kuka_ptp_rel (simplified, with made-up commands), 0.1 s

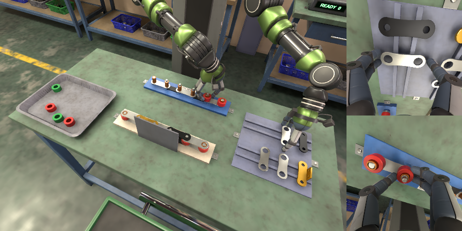R joints -45 -3 87 38 -66 110, 315 98 884, 0 0 -100, 26 -97 0, 27, tips 0 -22 145, 12 22 147, -12 22 147. L joints 33 -2 83 34 -56 120, 444 400 863, -2 0 -100, 97 -24 -2, 98, tips 0 58 145, 12 -57 147, -12 -57 146. Torso joints 816. Base. Camera 884 43 1439, -62 -9 -78, -18 98 2

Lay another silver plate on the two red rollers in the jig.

R: PTP_REL {A1 -0.02, A2 -0.14, A3 0.19, A4 -0.02, A5 -0.03, A6 0.05}
R: GRIP(13.6)
R: SET_thumb({thumb_x 0.0, thumb_y -5.0, thumb_z 1.0})
R: SET_index({index_x 0.0, index_y 3.0, index_z 1.0})
R: SET_middle({middle_x 0.0, middle_y 3.0, middle_z 1.0})
L: GRIP(81.0)
L: SET_thumb({thumb_x 0.0, thumb_y -1.0, thumb_z 0.0})
L: SET_index({index_x 0.0, index_y 2.0, index_z 0.0})
